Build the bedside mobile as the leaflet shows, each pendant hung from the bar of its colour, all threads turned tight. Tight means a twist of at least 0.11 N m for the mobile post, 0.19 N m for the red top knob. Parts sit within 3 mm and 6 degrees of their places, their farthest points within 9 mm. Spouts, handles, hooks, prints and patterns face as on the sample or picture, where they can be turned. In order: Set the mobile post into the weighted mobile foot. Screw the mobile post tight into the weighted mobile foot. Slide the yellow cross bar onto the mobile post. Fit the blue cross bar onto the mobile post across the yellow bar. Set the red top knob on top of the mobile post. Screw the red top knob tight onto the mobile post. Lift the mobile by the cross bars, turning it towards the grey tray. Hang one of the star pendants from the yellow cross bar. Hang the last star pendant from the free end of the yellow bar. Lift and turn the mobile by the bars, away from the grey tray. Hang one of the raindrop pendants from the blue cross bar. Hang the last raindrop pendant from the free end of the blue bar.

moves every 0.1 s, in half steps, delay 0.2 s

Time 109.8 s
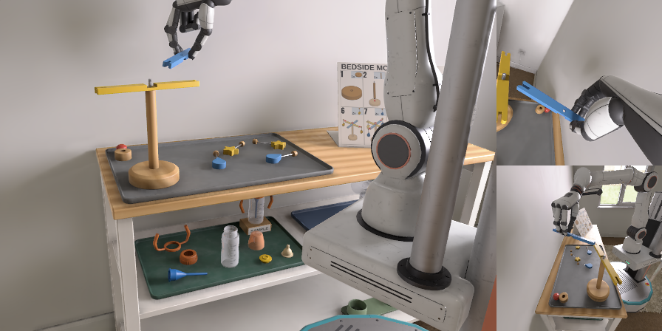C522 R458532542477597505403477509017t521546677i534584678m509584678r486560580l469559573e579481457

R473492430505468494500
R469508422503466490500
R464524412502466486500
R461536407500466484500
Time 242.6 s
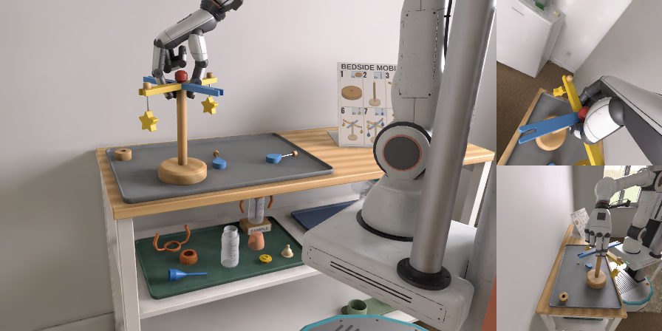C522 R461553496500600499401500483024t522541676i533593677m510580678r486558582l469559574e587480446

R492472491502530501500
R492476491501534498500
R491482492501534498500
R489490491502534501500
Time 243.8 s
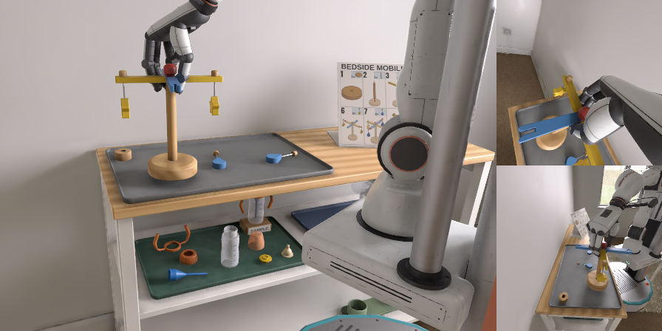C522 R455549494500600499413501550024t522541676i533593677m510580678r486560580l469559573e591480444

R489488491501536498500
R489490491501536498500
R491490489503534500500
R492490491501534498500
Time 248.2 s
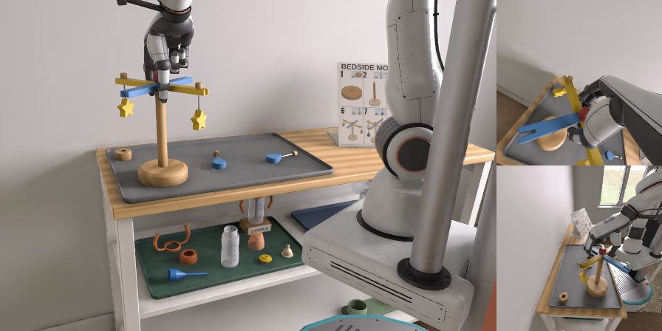C522 R450554494499600498463501593058t522526676i534610678m510602678r486558585l469556576e576481446

Ri500497500l500500502
Ri500496500r500499504
Rr500501502l501500502
Rr500501502l501500503
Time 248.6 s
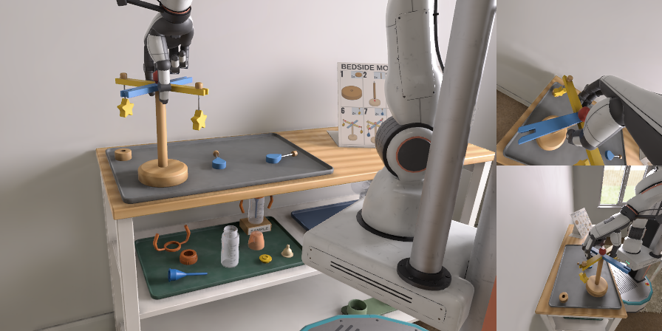C522 R450554494500600498463501593064t521525677i534610678m509608678r486556591l469556581e576481446

hold
hold
R501502490
R497504485503500500500
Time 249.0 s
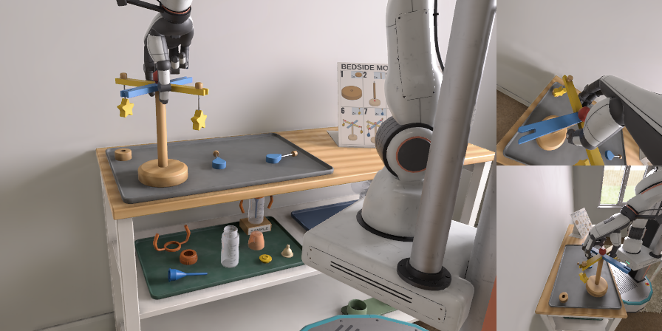C522 R450554494500600498463502593062t521525677i534608678m509608678r486557593l470556584e576481446

R499496486
R501480493
R501466498
R503462500
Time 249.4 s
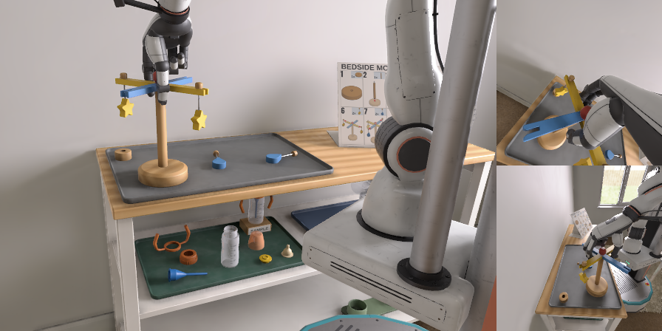C522 R450553492500600499463500593062t521525677i534608678m509608678r486557594l470556584e576481446

R504460498
R504460498t500501500i500501500m500498500
R506464500502498504500t500505500i500501500m500495500
R508468499505492509500m500495500
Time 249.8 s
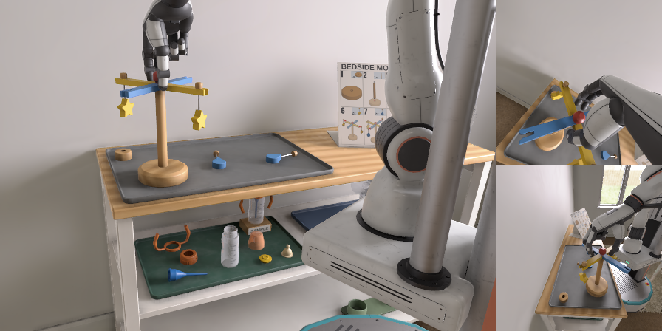C522 R450545493499600499463500593062t521525677i534609678m509608678r486557594l470556584e576481446

R513474497508486512500t500504500m500495500
R517476499510480516500t500499500m500499500
R518484500511474517500t500509499i500495500m500495499r500500498l500500499
R520486498515472520500t500502500i500497500m500498500r499500500l500500501
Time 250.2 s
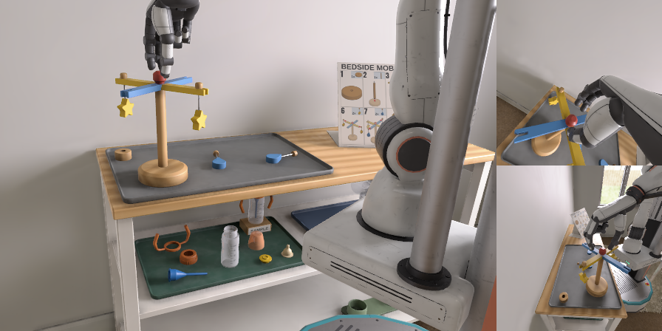C522 R451538495492600503456494590055t522529677i534609678m509602678r486557594l470556584e583480445

R520486498516472518500t500502500i500496500m500499500r500500501
R520486498516472516500i500496500r500500501
R518488497514470512500i500496500
R520488498512470507500t500501500i500500501m500499500
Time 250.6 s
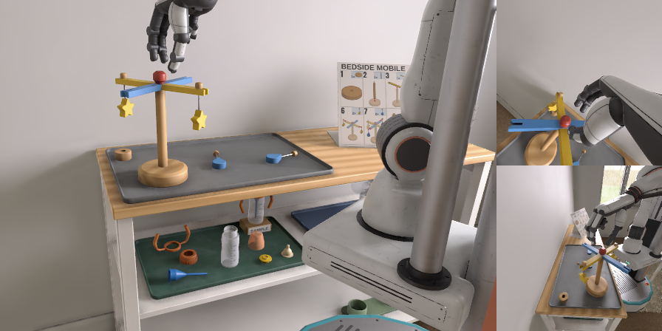C522 R454535496477597510440478577049t521533677i533605678m509600678r486557594l470556585e599480442

R518486500510472501500t500499500i500498500m500501500
R516488500510474498500
R514488502508472496500t500499500m500501500
R516488500508472496500
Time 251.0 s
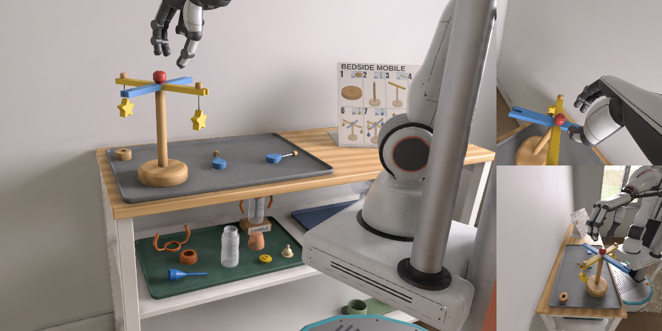C522 R458532498471595513426469560048t521533677i533602678m509601678r486557594l470556585e609482439

R517490501508472496500
R518498500508472494500
R521506500509472495500
R524512499508472496500
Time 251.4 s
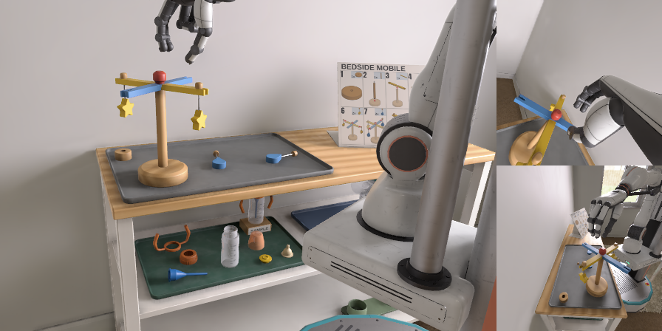C522 R461530500471595513414468540048t521532677i533601678m509601678r486557594l470556585e611483435

R527518499508472496500
R530524499507472495500
R531532497507470495500
R534538497509470495500
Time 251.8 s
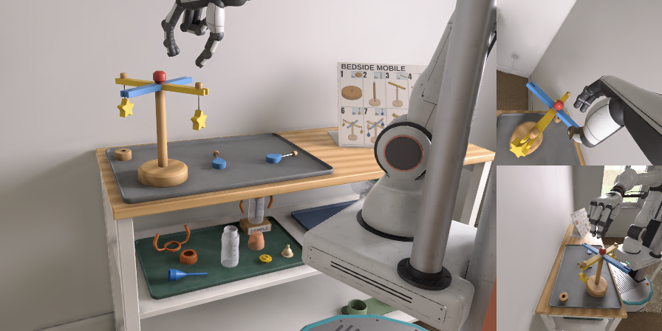C522 R466533501471595514407469519048t521532677i533601678m509601678r486557594l470556585e612483431

R538544498509472495500
R537544500508472496500
R534544500508472496500
R533548501508470494500
